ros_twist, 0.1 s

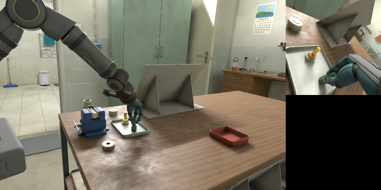R 572 -93 49, 0 0 -100, 99 14 0, 3, tips 12 29 105, 20 44 106, 5 46 105. Base. Camera 92 -649 350, 66 71 -25, 74 -68 4

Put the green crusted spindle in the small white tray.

twist: {linear: {x: 0.000, y: 0.000, z: 0.000}, angular: {x: 0.00, y: 0.00, z: 0.00}}
gripper: {position: 0.000}
thumb: {thumb_x: -0.001, thumb_y: -0.046, thumb_z: 0.010}
index: {index_x: 0.005, index_y: 0.025, index_z: 0.006}
middle: {middle_x: 0.000, middle_y: 0.020, middle_z: 0.005}
cmd_vel: {linear: {x: 0.000, y: 0.000}, angular: {z: 0.00}}
